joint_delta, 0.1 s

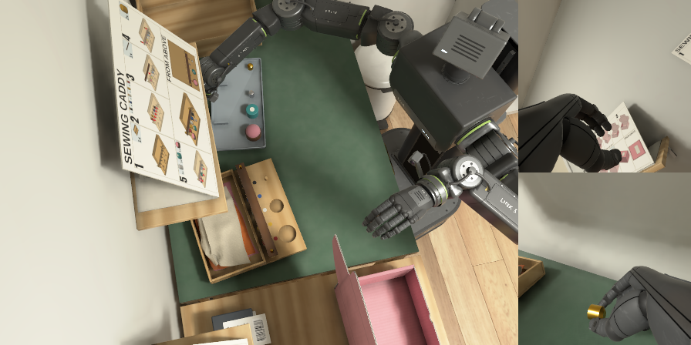R joints 82 56 -94 68 -78 30 -148, 677 -343 49, 17 54 -83, 96 -28 2, 7, tips 13 25 105, 13 52 106, 6 37 56, -8 35 50, -18 34 46. L joints 147 66 -101 126 47 -68 72, 492 240 490, 84 4 -54, -54 -3 -84, 26, tips 13 -20 104, 18 -59 105, 4 -59 105, -11 -60 102, -23 -61 92. Torso joints 612. Base. Camera 776 379 1458, -14 -33 -93, -87 49 -4

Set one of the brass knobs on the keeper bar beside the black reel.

R571489444541402549568493t500506499i500495499m500500500r500499500l500500500 L500500500501500500500499t500500500i500500500m500500500r500501499l500500500 B500500500
